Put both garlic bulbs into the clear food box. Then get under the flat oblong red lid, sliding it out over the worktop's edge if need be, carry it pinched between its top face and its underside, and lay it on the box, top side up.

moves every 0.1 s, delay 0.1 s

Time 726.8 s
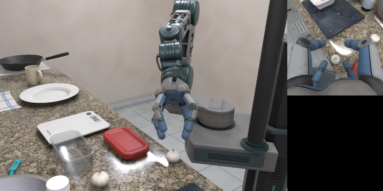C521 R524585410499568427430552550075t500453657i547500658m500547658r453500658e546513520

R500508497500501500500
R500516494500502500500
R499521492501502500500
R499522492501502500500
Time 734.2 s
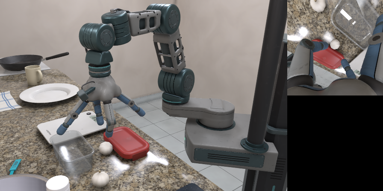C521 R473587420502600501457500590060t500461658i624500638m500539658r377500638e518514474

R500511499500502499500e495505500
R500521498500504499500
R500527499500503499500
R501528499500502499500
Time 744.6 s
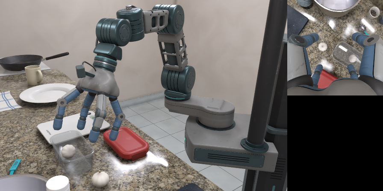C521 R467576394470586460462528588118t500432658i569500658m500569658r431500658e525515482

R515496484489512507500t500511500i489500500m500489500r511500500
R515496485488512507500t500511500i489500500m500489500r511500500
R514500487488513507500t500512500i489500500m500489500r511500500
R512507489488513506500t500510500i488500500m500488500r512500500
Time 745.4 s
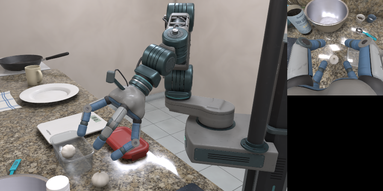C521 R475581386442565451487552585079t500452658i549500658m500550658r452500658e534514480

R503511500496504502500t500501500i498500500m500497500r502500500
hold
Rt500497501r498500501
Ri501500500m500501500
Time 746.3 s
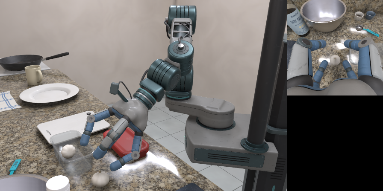C521 R475588385438561451490556582074t500454657i546500657m500547657r454500658e535516476

R493522495
R494519496t500504500i497500500m500497500r504500500
R497512497t500512500i488500500m500488500r512500500
R499506499t500512500r513500500
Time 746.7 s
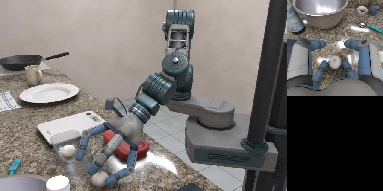C521 R472598383438561451490556583071t500456657i545500657m500545657r455500658e533520469

Rt500512500i488500500m500488500r513500500
Rt500505500i495500500m500501500r499500499
Rt500504500i495500500m500502499
Rt500501499i498500499m500493498r508500497
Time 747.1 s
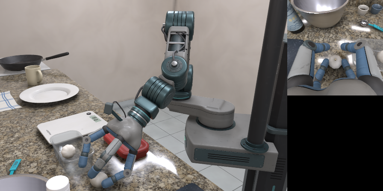C521 R472598382438561451490556582054t500468658i533500657m500541659r460500659e533520469

Rt500504498i493500498m500487497r514500497
Rt500507497i489500496m500482495r520500495
Rt500508497i487500495m500480494r521500494
hold
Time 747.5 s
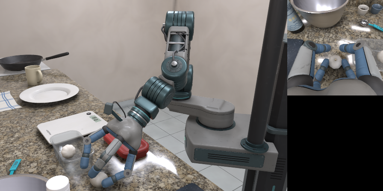C521 R472599383438561451490556583049t500472656i528500656m500540658r462500658e533520469

Ri495500498
hold
hold
R499492501
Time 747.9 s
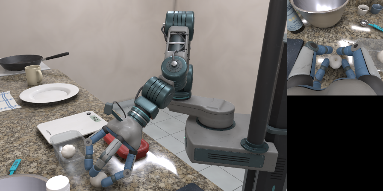C521 R472599383438561451490556582043t500478654i518500652m500540658r464500658e533520469

R498481502i501500500
R496469503500500499500
R493462504501500499500
R485463509504500496500
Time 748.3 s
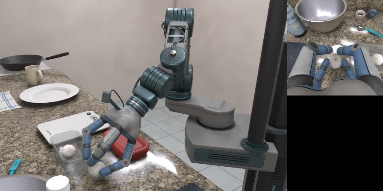C521 R470587384438562451490555583043t500478654i519500652m500540658r464500658e533517475

R476470514507499492500
R469482518509497489500
R467493519510496488500
R468498518509497488500
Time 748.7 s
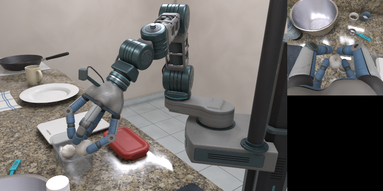C521 R460579390448574457494547588043t500478654i519500652m500540658r464500658e529515479

R470500517509497489500
R475500515508498491500
R482500511506498493500
R490500506
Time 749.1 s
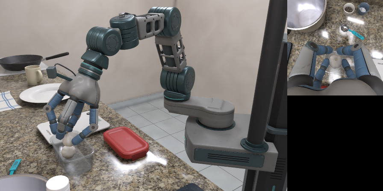C521 R449579397462586466497536593043t500478654i519500652m500540658r464500658e518517476

hold
hold
hold
hold
R500508500
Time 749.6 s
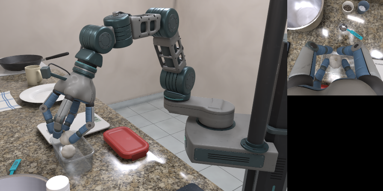C521 R448579398463586466497536593043t500478654i519500652m500540658r464500658e518518475

R500517500
R500522500
R501522500
R501520500
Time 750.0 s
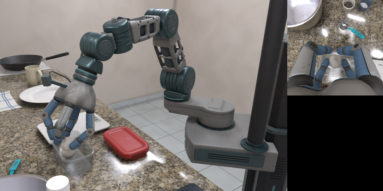C521 R448587398463586466497536593043t500478654i519500652m500540658r464500658e517519475

R500518500
R500510500t500495502i506500502m500486496r512500496
Rt500485503i517500504m500496498r501500498
Rt500479503i523500505m500504499r493500499
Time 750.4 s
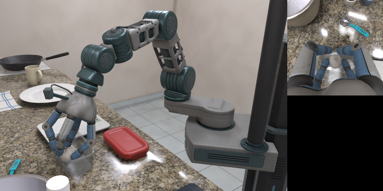C521 R448593398463586466497536593044t500477654i520500652m500540658r463500658e516520474

R500500500t500483502i520500503m500505499r493500499
Ri512500502m500505500r493500500
Rm500503500r496500500
Rm500501500r499500500
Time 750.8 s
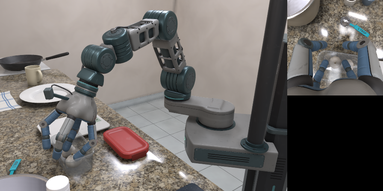C521 R448592398463586466497536593069t500456657i543500657m500544657r456500657e516520474

Ri501500500
Rm500499500
hold
hold
R500489500
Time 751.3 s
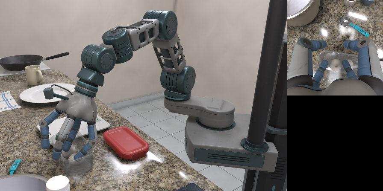C521 R448592398463586466497536593070t500456657i544500657m500545657r455500657e516520474

R501477501t500493500i507500500m500506500r495500500
R505467502497500498500t500482500i518500500m500518500r483500500
R509465504494500496500t500471500i529500500m500529500r471500500
R513475507489499494500t500465500i537500500m500537500r463500500
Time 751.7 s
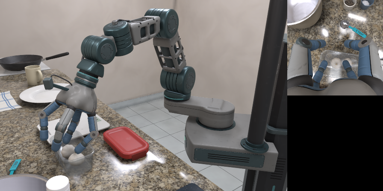C521 R449584398464586464497537593081t500449657i550500658m500549657r451500657e518518476

R518489508486499493500t500468500i535500500m500535500r465500500
R521497509484499492500
R522498508484499492500t500490499
R522498508484498492500i504500499
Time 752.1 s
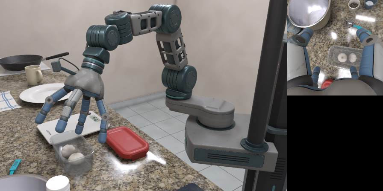C521 R456577400471581449501554584161t500410658i589500658m500589658r411500658e521515487

R522498508484498491500
R521498509485498491500t500499500
R519498508486499492500
R516499506488499494500
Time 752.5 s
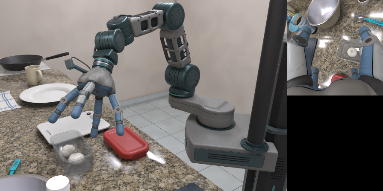C521 R465576403481570431506571571161t500407657i593500657m500593658r407500658e525514497

R511499504491499496500
R506500502495499497500
hold
hold
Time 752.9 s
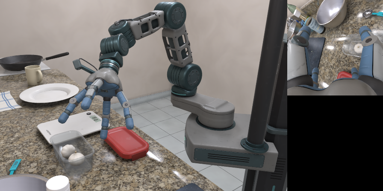C521 R470575405486561422511579561161t500406657i593500657m500593658r407500658e527514501

hold
hold
Ri505500498r495500498
Ri516500492r485500492
Ri520500489r485500492
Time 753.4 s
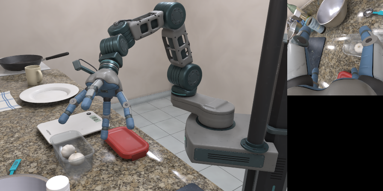C521 R470575405487561422511579560161t500406657i595500657m500593658r405500657e527514501

Ri523500485r476500484
Ri514500490r483500488
Ri511500492r485500489
Ri507500495r493500495
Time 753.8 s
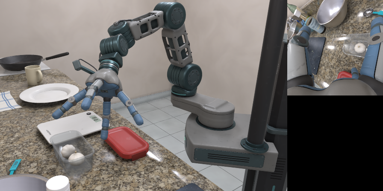C521 R470575405487561422511579560161t500406657i619500642m500593658r380500642e527514501

Ri505500496r496500496
R500501500
R500510500
R500521501
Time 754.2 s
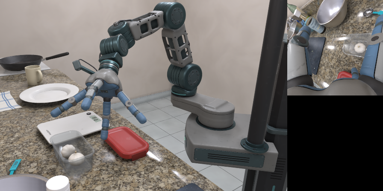C521 R470576405487561422511579560161t500406657i624500638m500593658r376500638e527514501

R504525505
R511522509
R521513515
R529505519
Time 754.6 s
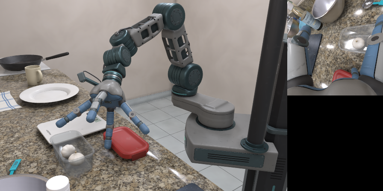C521 R473585407487561422511579560161t500406657i624500638m500593658r376500638e526514501

R533500522
R532500522
R527500518
R520500513
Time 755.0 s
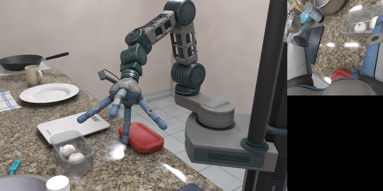C521 R487586416486561422511579560161t500406657i624500638m500593658r376500638e537511509

R511500507
hold
hold
hold
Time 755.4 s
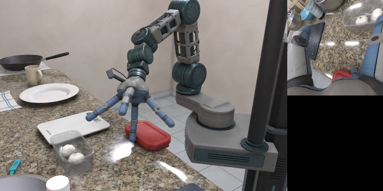C521 R491586419486561422511579560161t500406657i624500638m500593658r376500638e542510512

R499489500t500506500m500494500
R501480503t500512500m500488500
R512483516498501500500t500512500
R523492530496502500500t500511500m500490499
